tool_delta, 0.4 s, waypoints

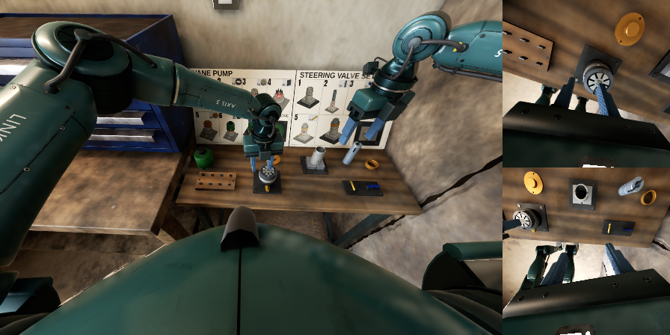R 276 287 337, -1 100 -1, 97 1 26, 70. L 34 431 356, 0 100 0, 99 0 12, 42. Base. Head -3 51. Camera 531, 0 78 63, 100 0 0

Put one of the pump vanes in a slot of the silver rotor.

R500500500 L498455508501500441473
